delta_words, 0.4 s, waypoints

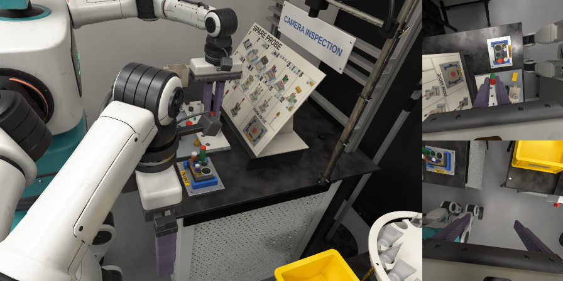R -53 429 283, 0 100 0, 35 0 -93, 128. L 45 473 707, 0 100 1, -94 1 -35, 17. Base. Camera 653, 6 63 78, 100 -9 0

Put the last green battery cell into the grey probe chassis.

R right 0 tipaway 0 L left 7 down 30 near 73 tipaway 0 close 9 B500500500
